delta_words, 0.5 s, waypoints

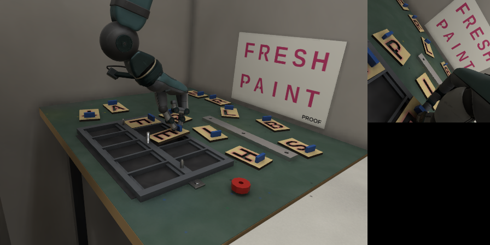R -5 241 611, 20 98 -10, 77 -9 63, 0, tips 15 39 124, 16 57 125, 7 44 63. Base. Camera 285, 2 36 93, 100 -5 0

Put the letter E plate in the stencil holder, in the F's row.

R left 1 down 10 away 1 cw 1t501508497i501493498m500500501 B500500500
